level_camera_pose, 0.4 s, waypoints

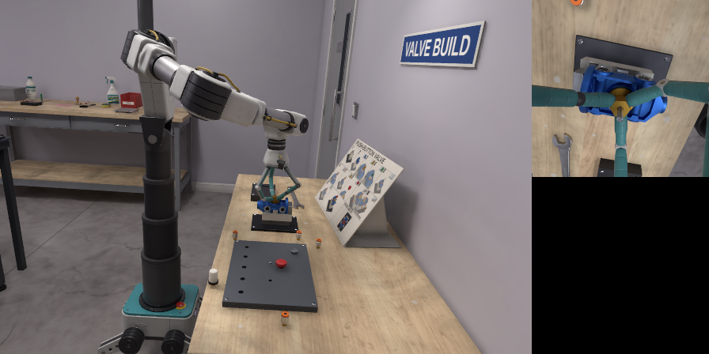R 58 480 1169, 3 100 0, -94 3 34, 13, tips 0 -12 165, 11 7 166, -11 7 166. Base. Camera 1431, 2 31 95, 100 -6 0
R515620542503600500406503534013t500500500i500500500m500500500 B500500500

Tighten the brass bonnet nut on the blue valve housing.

R514621542504600500406503534013t500520486i475484481m525485482
